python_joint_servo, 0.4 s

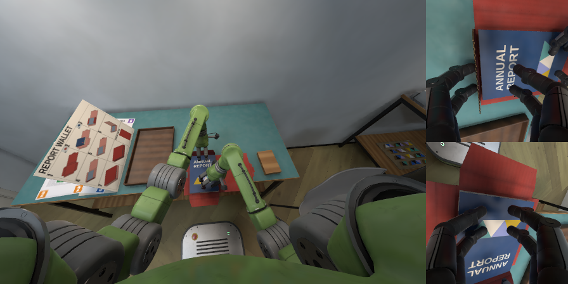R joints -18 -39 65 78 69 -126 -37, 346 -2 40, -10 41 -91, -22 88 42, 30, tips 18 -22 146, 18 24 146, -18 24 146, -18 -24 147. L joints -21 14 53 31 63 -145 79, 500 15 61, -25 0 -97, -97 1 25, 55, tips 19 31 145, 18 -40 146, -18 -39 146, -18 29 145. Torso joints 690. Base. Head -5 55. Camera 103 -6 746, 57 -5 -82, -9 -100 0
right.servo_j([-0.312, -0.684, 1.140, 1.355, 1.212, -2.192, -0.642])
right.gripper.move(0.030)
right.move_thumb(0.018, -0.022, 0.146)
right.move_index(0.018, 0.024, 0.146)
right.move_middle(-0.018, 0.024, 0.146)
right.move_ring(-0.018, -0.024, 0.147)
left.servo_j([-0.363, 0.243, 0.921, 0.540, 1.100, -2.529, 1.386])
left.gripper.move(0.055)
left.move_thumb(0.019, 0.031, 0.145)
left.move_index(0.018, -0.040, 0.146)
left.move_middle(-0.018, -0.039, 0.146)
left.move_ring(-0.018, 0.029, 0.145)
torso.move(0.690)
base.move(0.000, 0.000, 0.000)
head.move(-0.088, 0.959)

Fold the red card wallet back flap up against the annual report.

right.servo_j([-0.308, -0.679, 1.121, 1.352, 1.202, -2.176, -0.662])
right.gripper.move(0.045)
right.move_thumb(0.018, -0.036, 0.149)
right.move_ring(-0.018, -0.034, 0.149)
left.servo_j([-0.383, 0.104, 1.022, 0.577, 1.115, -2.541, 1.416])
left.gripper.move(0.031)
left.move_thumb(0.019, 0.025, 0.146)
left.move_index(0.018, -0.027, 0.146)
left.move_middle(-0.018, -0.027, 0.146)
left.move_ring(-0.018, 0.023, 0.145)
head.move(-0.090, 0.959)
